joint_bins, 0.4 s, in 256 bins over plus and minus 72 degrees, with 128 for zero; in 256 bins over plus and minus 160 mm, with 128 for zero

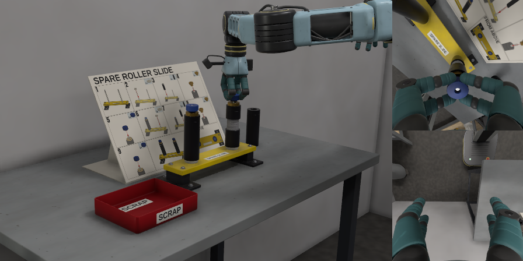R joints -7 120 16 126 -61 79 129, 368 -300 316, 0 0 -100, 0 100 0, 112, tips 19 -66 131, 19 66 131, -19 66 131, -19 -66 131. L joints 80 54 -83 95 -96 89 2, 503 260 184, 0 -1 -100, 78 -63 0, 5, tips 19 11 108, 19 -10 108, -19 -9 107, -19 9 107. Torso joints 814. Base. Camera -435 1472 523, 64 -72 -27, -74 -67 2

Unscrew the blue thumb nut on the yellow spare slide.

128 128 128 128 128 128 128 255 128 128 128 128 128 128 128 128 128 128 128 128 125 128 131 129 126 129 219 0 128 128 128 128 128 128 128 128 128 128 128 128 128 128 128 128
